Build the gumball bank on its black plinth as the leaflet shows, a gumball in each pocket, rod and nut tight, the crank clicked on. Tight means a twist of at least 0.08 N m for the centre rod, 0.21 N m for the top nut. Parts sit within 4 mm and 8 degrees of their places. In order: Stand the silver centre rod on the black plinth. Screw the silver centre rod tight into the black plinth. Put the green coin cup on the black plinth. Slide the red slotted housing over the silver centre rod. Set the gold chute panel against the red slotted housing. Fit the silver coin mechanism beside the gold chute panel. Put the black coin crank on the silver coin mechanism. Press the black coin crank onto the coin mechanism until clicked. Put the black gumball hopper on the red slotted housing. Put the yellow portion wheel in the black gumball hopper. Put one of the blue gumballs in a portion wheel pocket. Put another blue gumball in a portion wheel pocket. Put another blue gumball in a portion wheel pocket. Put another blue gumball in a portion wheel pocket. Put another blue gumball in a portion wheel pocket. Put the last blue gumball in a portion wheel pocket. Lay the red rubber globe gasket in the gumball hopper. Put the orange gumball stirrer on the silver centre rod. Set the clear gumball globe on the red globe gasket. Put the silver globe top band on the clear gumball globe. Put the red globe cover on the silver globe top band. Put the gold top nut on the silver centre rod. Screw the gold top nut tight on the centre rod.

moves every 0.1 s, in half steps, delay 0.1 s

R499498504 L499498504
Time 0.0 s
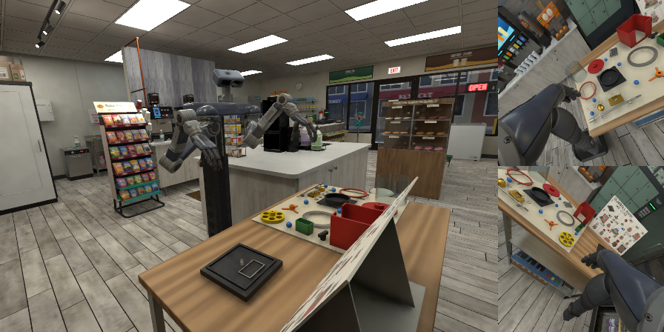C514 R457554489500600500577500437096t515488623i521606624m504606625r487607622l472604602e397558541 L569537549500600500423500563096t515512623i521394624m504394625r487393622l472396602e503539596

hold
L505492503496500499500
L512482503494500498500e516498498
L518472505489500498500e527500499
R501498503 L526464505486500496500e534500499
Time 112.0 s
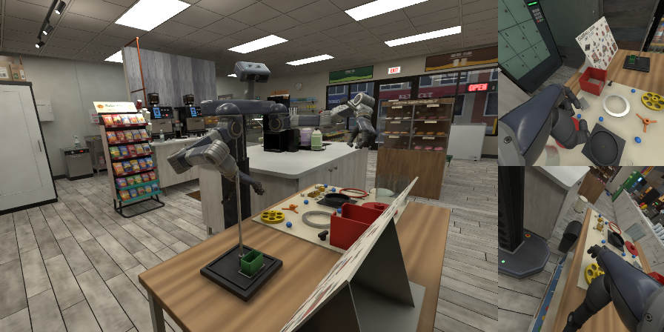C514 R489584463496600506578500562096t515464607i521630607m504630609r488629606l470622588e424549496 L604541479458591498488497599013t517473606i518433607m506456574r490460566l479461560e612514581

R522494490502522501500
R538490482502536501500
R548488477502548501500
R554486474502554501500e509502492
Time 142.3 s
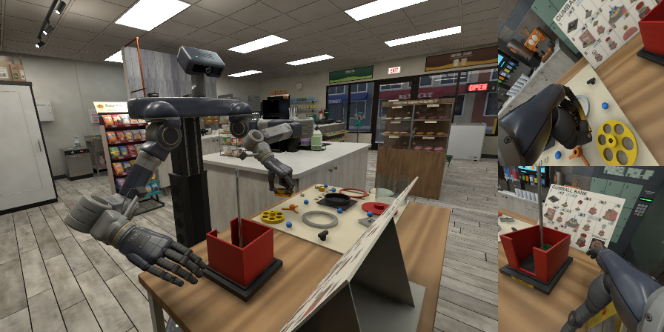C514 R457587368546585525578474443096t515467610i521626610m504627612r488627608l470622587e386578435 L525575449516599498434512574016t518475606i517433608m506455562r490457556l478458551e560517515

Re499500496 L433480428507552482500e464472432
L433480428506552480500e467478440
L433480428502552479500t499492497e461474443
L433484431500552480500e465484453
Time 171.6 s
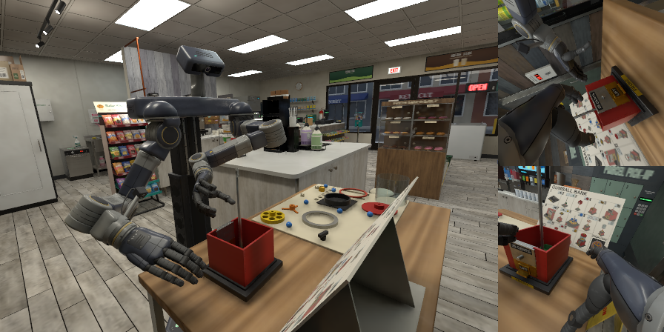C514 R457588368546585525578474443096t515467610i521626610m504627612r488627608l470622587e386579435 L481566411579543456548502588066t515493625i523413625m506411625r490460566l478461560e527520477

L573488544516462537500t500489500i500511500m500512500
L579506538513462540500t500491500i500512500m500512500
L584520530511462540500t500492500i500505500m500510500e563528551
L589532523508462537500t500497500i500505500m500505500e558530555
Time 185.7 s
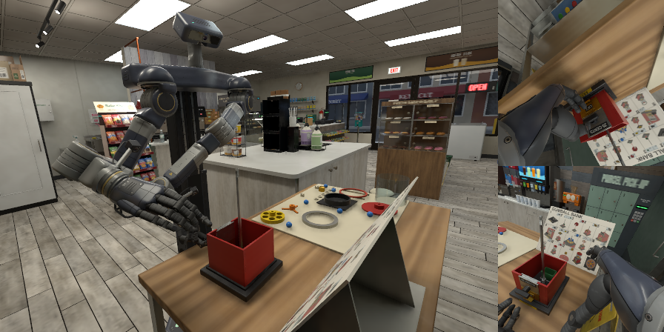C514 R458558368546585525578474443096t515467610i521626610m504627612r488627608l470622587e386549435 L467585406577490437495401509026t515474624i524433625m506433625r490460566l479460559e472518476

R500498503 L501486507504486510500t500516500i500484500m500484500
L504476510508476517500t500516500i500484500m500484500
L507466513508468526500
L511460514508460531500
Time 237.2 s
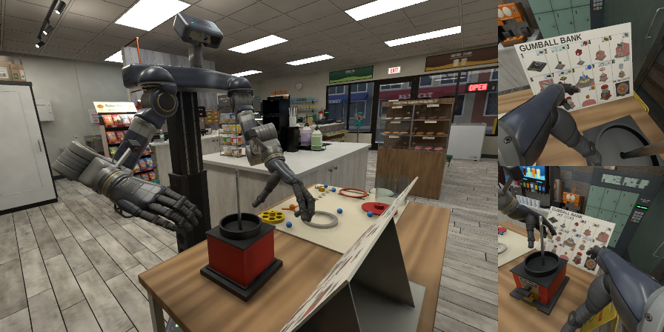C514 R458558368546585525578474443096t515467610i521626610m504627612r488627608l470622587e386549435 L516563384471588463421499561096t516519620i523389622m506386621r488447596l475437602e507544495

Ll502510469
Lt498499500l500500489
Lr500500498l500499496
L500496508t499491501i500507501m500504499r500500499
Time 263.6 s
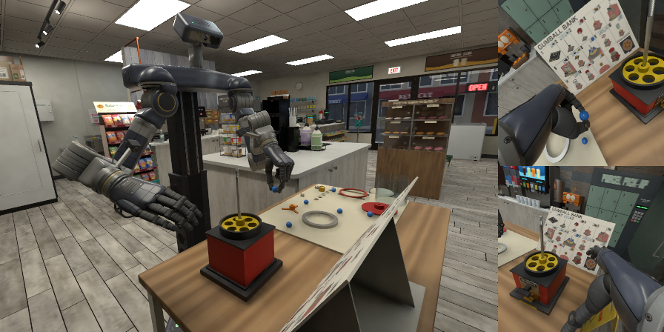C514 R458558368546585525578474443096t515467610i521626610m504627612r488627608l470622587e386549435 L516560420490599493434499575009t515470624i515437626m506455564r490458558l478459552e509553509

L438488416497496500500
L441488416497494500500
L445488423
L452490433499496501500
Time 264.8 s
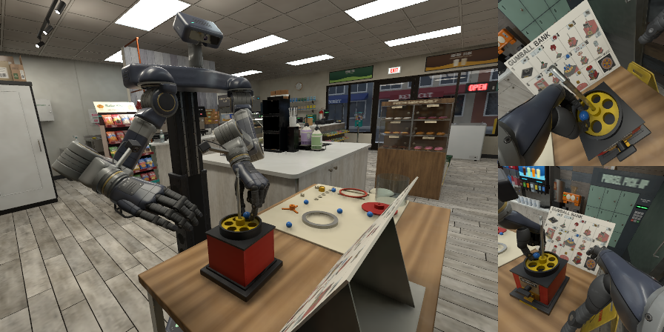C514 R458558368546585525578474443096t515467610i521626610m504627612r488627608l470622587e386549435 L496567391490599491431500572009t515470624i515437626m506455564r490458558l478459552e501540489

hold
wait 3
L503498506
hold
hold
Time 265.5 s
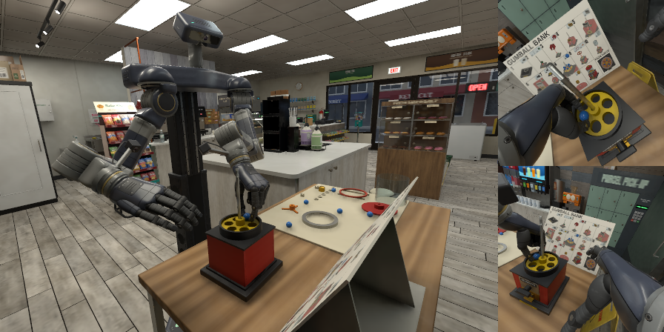C514 R458558368546585525578474443096t515467610i521626610m504627612r488627608l470622587e386549435 L497567392490599491431500572009t515470624i515437626m506455564r490458558l478459552e501541489

hold
Lt500497499i500503499
Lt500499500i500501500
Lt500502500i500499500
Lt500503500i500497500
Lt500504500i500496500
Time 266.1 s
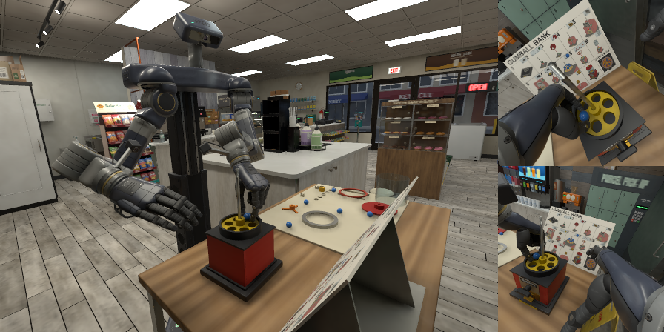C514 R458558368546585525578474443096t515467610i521626610m504627612r488627608l470622587e386549435 L497567392490599491431500572012t515472625i515435626m506455564r490458558l478459552e501541489

Li500496500m500500501
Lm500502503r500502503l500501502
Lm500501505
L501490504m500500506r500502503
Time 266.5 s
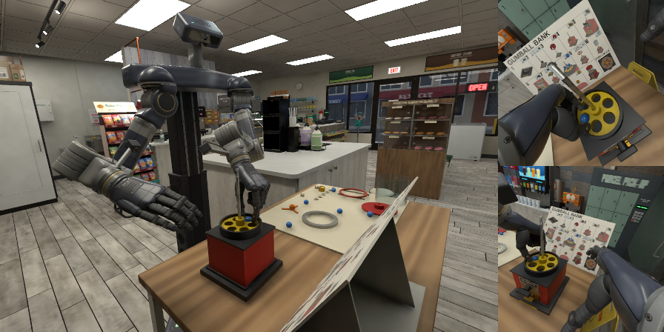C514 R458558368546585525578474443096t515467610i521626610m504627612r488627608l470622587e386549435 L497567392490599491431500572016t515475625i515431626m506457567r490460560l478460554e501541489

L503474506m500500505r500500502l500500502
L504462507m500500504r500500502
L503460509r500500502
L501468507m500500502r500500502l500500502
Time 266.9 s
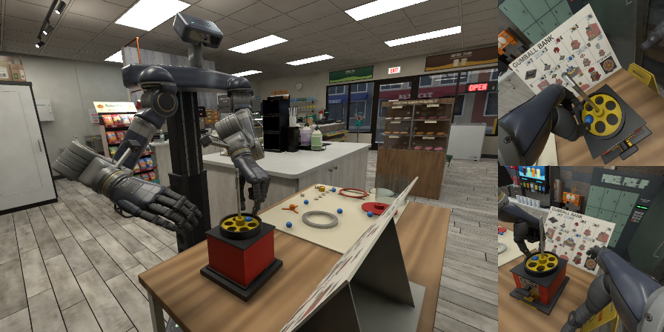C514 R458558368546585525578474443096t515467610i521626610m504627612r488627608l470622587e386549435 L497561392490599491431500572016t515475625i515431626m506457572r490461563l478460556e502539488

L501484504r500500502
Lr500499503l501501504
Ll501501503
L500498503l501500501
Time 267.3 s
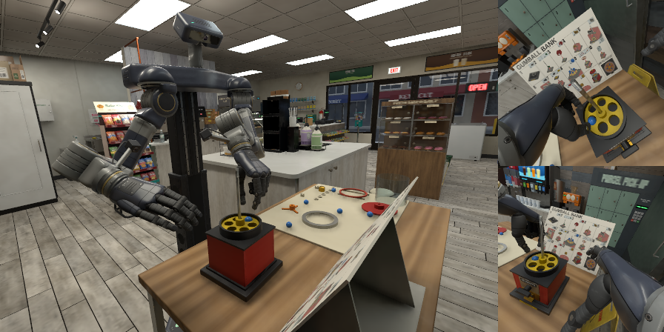C514 R458558368546585525578474443096t515467610i521626610m504627612r488627608l470622587e386549435 L498559392490599491431500572016t515475625i515431626m506457574r491460566l479461559e502539488

L508500514500502500500t500503500i499497500l500500501
L523504533500506500500
L542508552500510500500i500498500
L557512570500514500500
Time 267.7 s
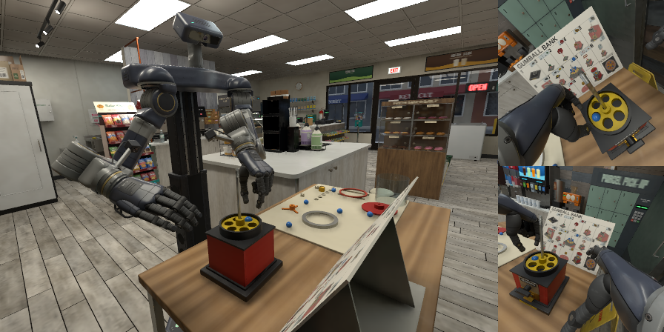C514 R457558368546585525578474443096t515467610i521626610m504627612r488627608l470622587e386549435 L502560398490599491434500575020t515478625i515429626m506457574r491460566l479461560e505543493

L564516580500516500500l500500499
L567516583501516499500
L567514583501518499500e523536570
L567514580500518500500
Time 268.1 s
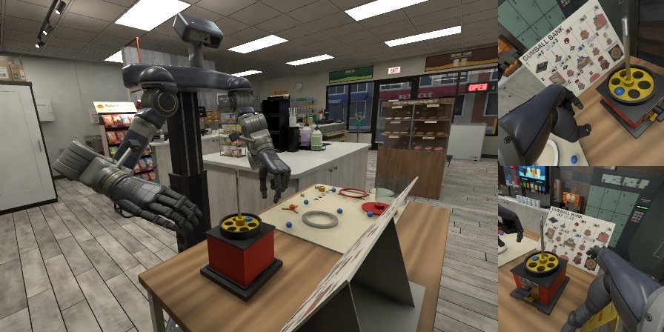C514 R458558368546585525578474443096t515467610i521626610m504627612r488627608l470622587e386549435 L517563416490599493444500583020t515478625i515429626m506457574r491460566l478461559e510553509

L567516580500516500500
L567516583501516499500
L567516583501518499500
L565516582500518500500
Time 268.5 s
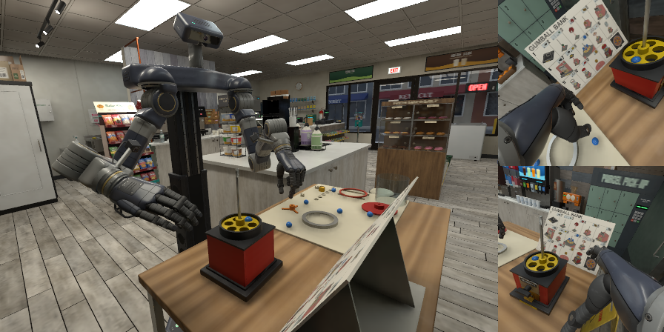C514 R458558368546585525578474443096t515467610i521626610m504627612r488627608l470622587e386549435 L532567434489599494455500589020t515478625i515429626m506457574r491460566l478461559e510559524

L568516582501516501500
L568516582501516499500
L565516582501518499500
L565514582501518499500
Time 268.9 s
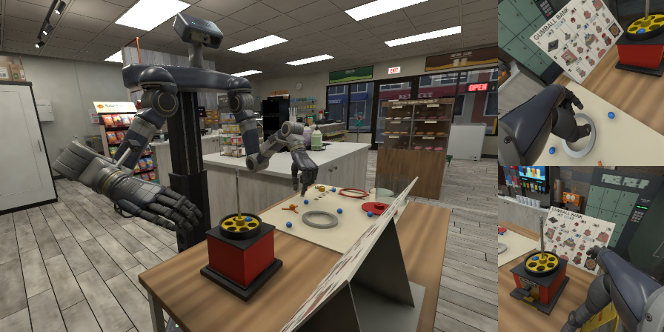C514 R458558368546585525578474443096t515467610i521626610m504627612r488627608l470622587e386549435 L546571452489599496467500594020t515478625i515429626m506457574r491460566l478461559e508561532

L567514583501518499500
L568516582500516500500
L568516582500516500500
L567516583501518499500
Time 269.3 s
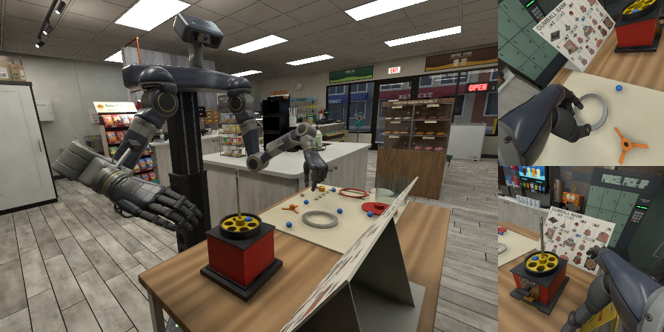C514 R458558368546585525578474443096t515467610i521626610m504627612r488627608l470622587e386549435 L561574470489599498479500598020t515478625i515429626m506457574r491460566l478461559e510561535

L567516583501518499500
L567516580500516500500
L567514580500516500500
L567514583501518499500
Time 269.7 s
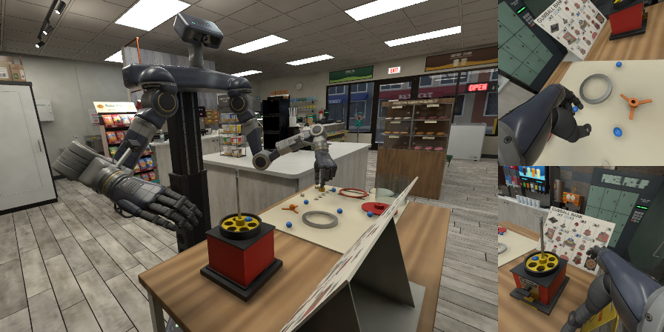C514 R458558368546585525578474443096t515467610i521626610m504627612r488627608l470622587e386549435 L576578488489599499493500600020t515478625i515429626m506457574r491460566l478461559e518559537

L567516583500518497500
L567516580500516497500
L567514580501516499500
L565514582501516499500
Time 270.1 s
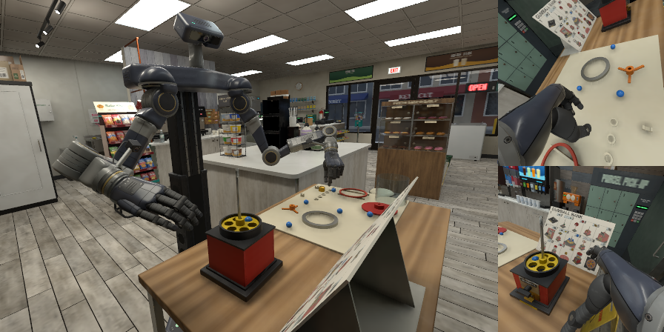C514 R458558368546585525578474443096t515467610i521626610m504627612r488627608l470622587e386549435 L591582506489599501506500600020t515478625i515429626m506457574r491460566l478461559e530553541

L564516580500516500500
L564516580500518500500
L558512572500516497500
L546510559500512497500
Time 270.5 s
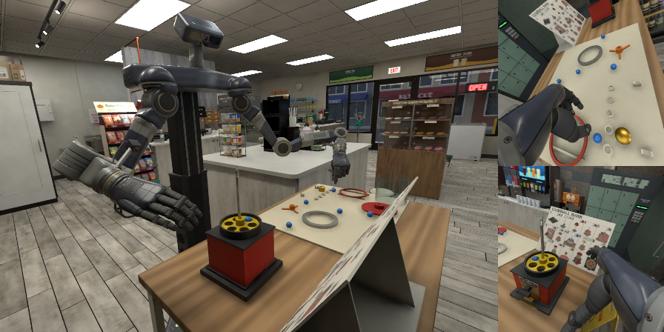C514 R458558368546585525578474443096t515467610i521626610m504627612r488627608l470622587e386549435 L605585523490599502518500598020t515478625i515429626m506457574r491460566l478461559e544542547

L528506537501508499500
L510502516
hold
hold
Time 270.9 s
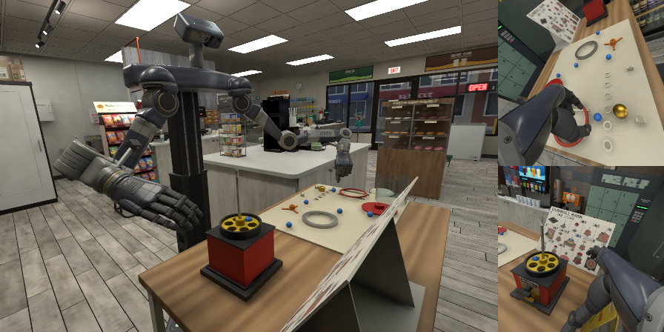C514 R458558368546585525578474443096t515467610i521626610m504627612r488627608l470622587e386549435 L609586528490599502522500598020t515478625i515429626m506457574r491460566l478461559e548537550

L497498500
hold
hold
L496500499
hold
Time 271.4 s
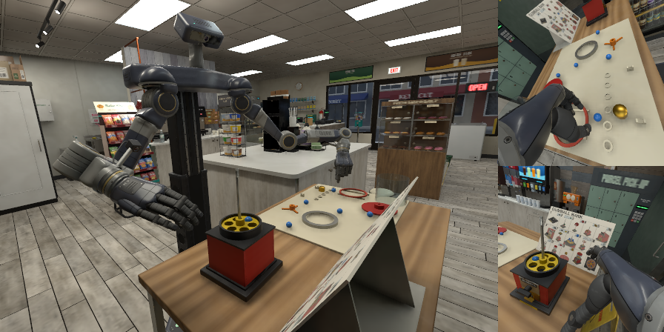C514 R458558368546585525578474443096t515467610i521626610m504627612r488627608l470622587e386549435 L609586528490599503522500598020t515478625i515429626m506457574r491460566l478461559e548537549

hold
hold
L491514503
L484530507
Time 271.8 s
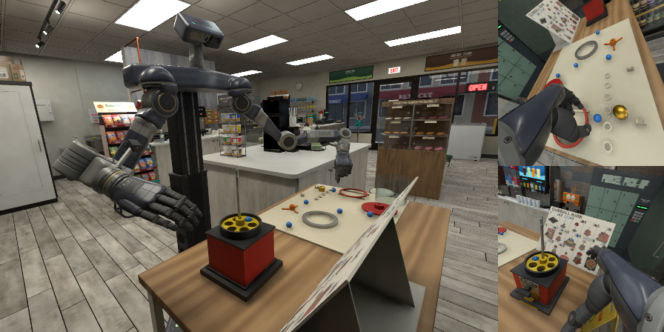C514 R458558368546585525578474443096t515467610i521626610m504627612r488627608l470622587e386549435 L608588528490599503522500598020t515478625i515429626m506457574r491460566l478461559e547538549

L483542508
L486544505
L490542501
L494534500
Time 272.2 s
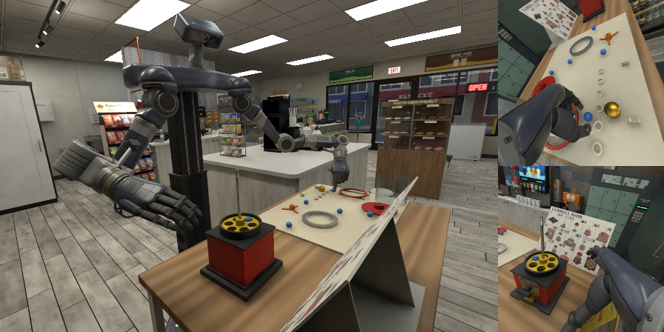C514 R458558368546585525578474443096t515467610i521626610m504627612r488627608l470622587e386549435 L605597529490599502522500598020t515478625i515429626m506457574r491460566l478461559e545541550

L497520500
hold
hold
hold
L497502503t500496500i500506500
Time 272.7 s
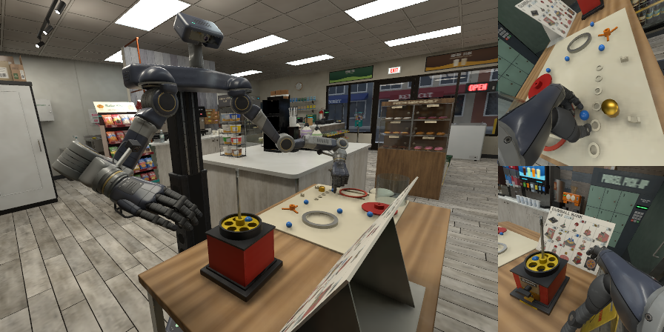C514 R458558368546585525578474443096t515467610i521626610m504627612r488627608l470622587e386549435 L605599528490600503522499598020t515478624i515429626m506457574r491460566l478461559e545540550

Lt500495500
Lt500495500i500507500
Lt499494500i500507500
Lt499494500i500507500
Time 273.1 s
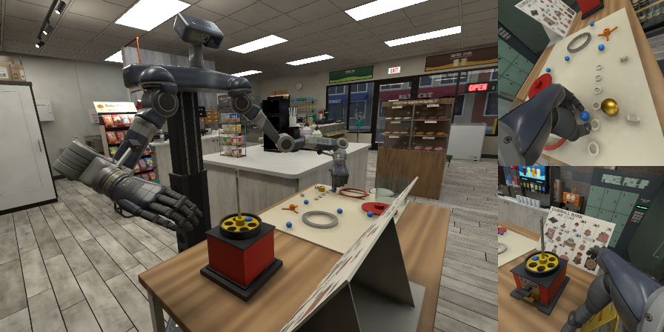C514 R458558368546585525578474443096t515467610i521626610m504627612r488627608l470622587e386549435 L605599529491600503522499598014t515476625i515436626m506457574r491460566l478461559e545541550

Lt500499499i501507499
Lt500499499i501507499
Lt500493499i501504499
Lt500488498i501506498m500500498r500500498l501500498
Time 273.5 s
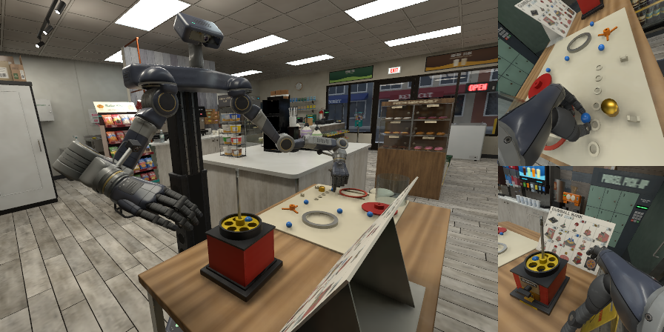C514 R458558368546585525578474443096t515467610i521626610m504627612r488627608l470622587e386549435 L605599529491600503522499598012t515476625i516442626m506457574r491460566l478461559e545541550

Lm500500497r500500497
Lm500500497l501500497
Lm500500497r499500497
Li501506498m500500497r499500497l500500498
Lt501489498m500500497r500500497l500500498
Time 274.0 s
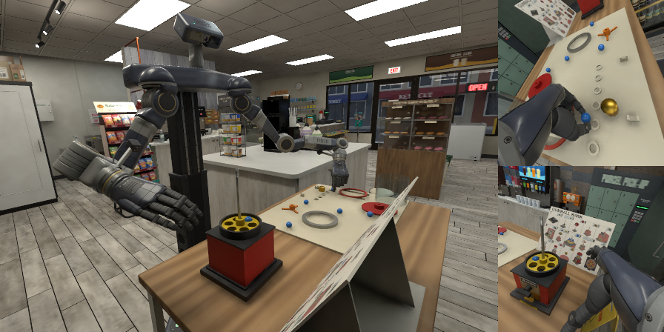C514 R458558368546585525578474443096t515467610i521626610m504627612r488627608l470622587e386549435 L605599529491600503522499598011t515475625i516442625m507457570r490460562l479461556e545541550

hold
L496500499m500500497r500499497l500499498
L494480497
L493460493
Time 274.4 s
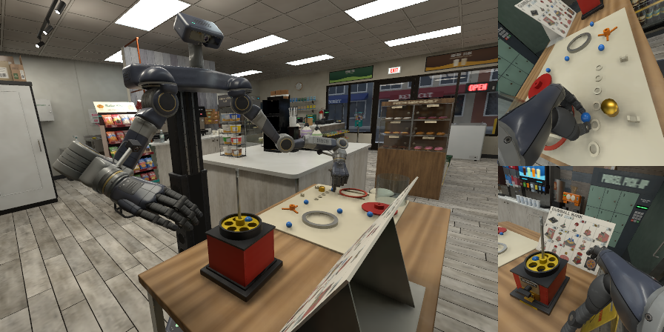C514 R458558368546585525578474443096t515467610i521626610m504627612r488627608l470622587e386549435 L605598528490599503522499598010t515473625i516441626m507457566r490459559l479460553e545541549

L483458480t500491498m500499499r500499499l500499499
L467466460499500501500t500493499i500505499m500499500r500499500l500499500
L450472440m500500501r500499501l500500501
L442476426m500500502r500500502
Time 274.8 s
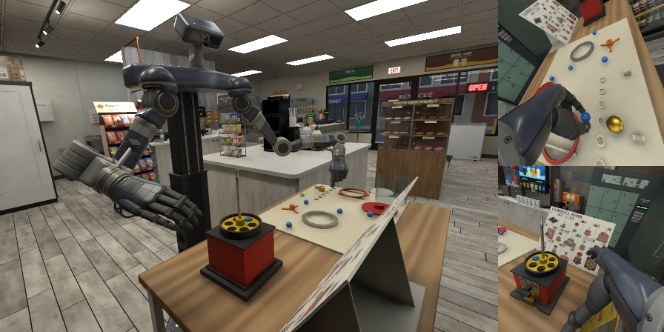C514 R458558368546585525578474443096t515467610i521626610m504627612r488627608l470622587e386549435 L599590520490599502522500598010t515473625i516440626m507456566r490458558l478459553e538547546

L439480420t501494499i501507498l501501501e457532478
L439480420500502503500t501494498
L438480421t501493498i501508497
L436480420i501507498
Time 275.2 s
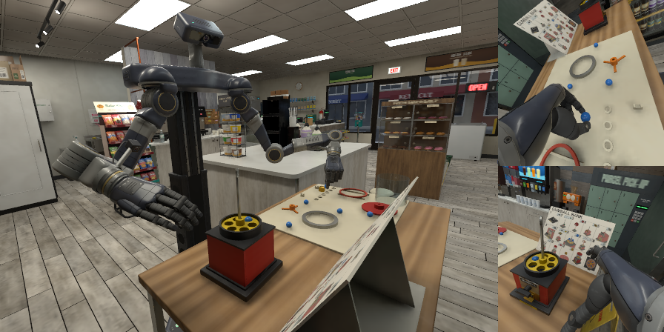C514 R458558368546585525578474443096t515467610i521626610m504627612r488627608l470622587e386549435 L585586501489599503523500597010t515473625i516441626m507456567r490459560l479460554e529554541

L439478420i501507498r500500499
L439478420500502500500t501494499i501506499
L439480420i501506498r499500500
L438480421499502501500m500500501
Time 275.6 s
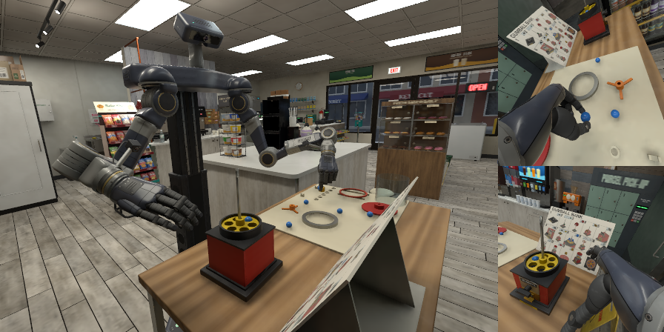C514 R458558368546585525578474443096t515467610i521626610m504627612r488627608l470622587e386549435 L572581483490599503524499597010t516473625i516440626m507456567r490459559l479460554e523557536

L438478421r500500501l500500501
L439480420
L438480421
L439478423499500501500
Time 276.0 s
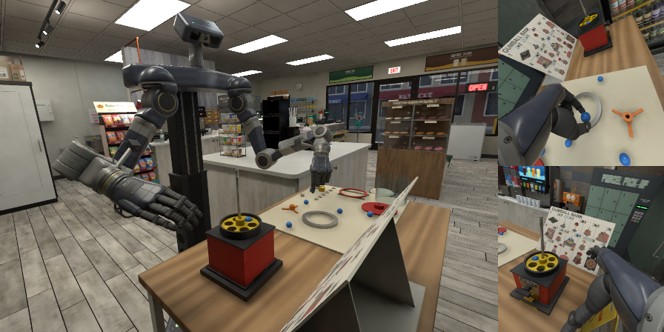C514 R458558368546585525578474443096t515467610i521626610m504627612r488627608l470622587e386549435 L558577464489599503524500597010t516473625i516441626m507456568r490459560l479460555e519557531

L440478421
L439480420499502501500
L438480421
L440478421
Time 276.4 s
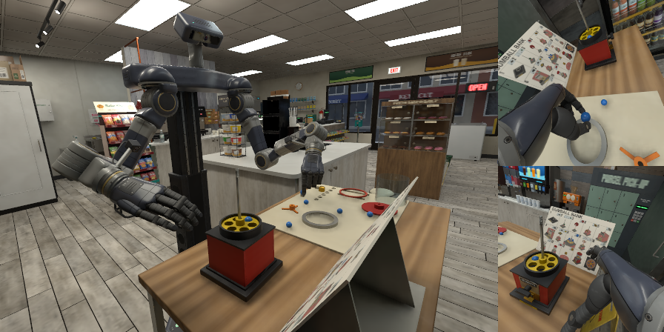C514 R458558368546585525578474443096t515467610i521626610m504627612r488627608l470622587e386549435 L545572446488599503525500597010t516473625i516441626m507456568r490459560l479460555e520556524

L440478421500500500500
L439478423
L439478423499502501500
L439478423
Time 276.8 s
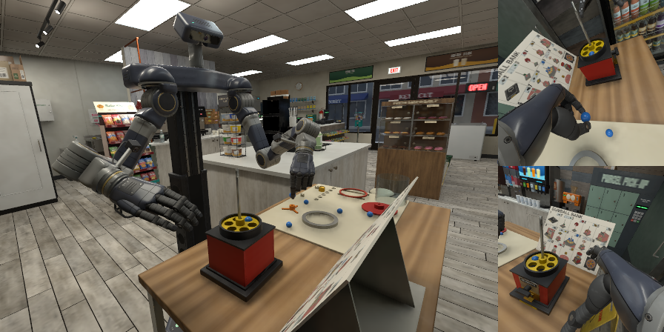C514 R458558368546585525578474443096t515467610i521626610m504627612r488627608l470622587e386549435 L531567428488599504526499597010t516473625i516441626m507456568r490459560l479460555e521551513

L439478420
L440478421t500492498i501507498m500500499r500500499l500500499
L439478423499500501500t500491498i501508498l500499499
L439478423i501509498m500500498r500499498l500499498
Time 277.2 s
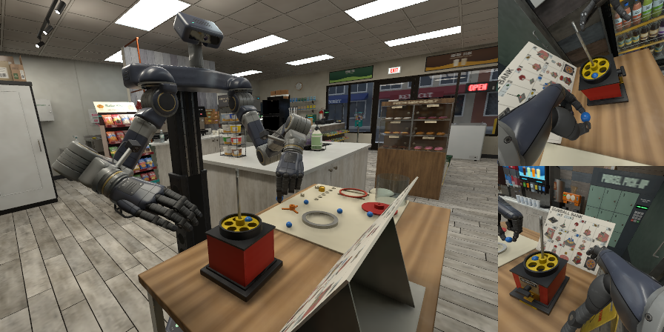C514 R458558368546585525578474443096t515467610i521626610m504627612r488627608l470622587e386549435 L518563409487599504526499596010t515473625i516440626m507456567r490459560l478460554e520544501

L439478423m500500498
L440480424500502500500r500499498
L447482431m500500499
L456484443497500500500
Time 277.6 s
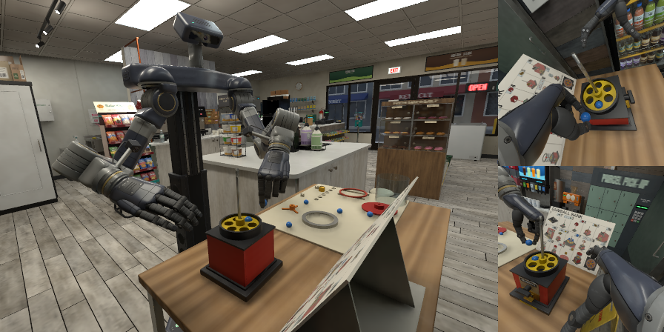C514 R458558368546585525578474443096t515467610i521626610m504627612r488627608l470622587e386549435 L505559392487599505528499596010t515473625i516441626m507456565r490457558l478459553e515532487

L468496458
L479510473
L487522487
L494530494i501508497
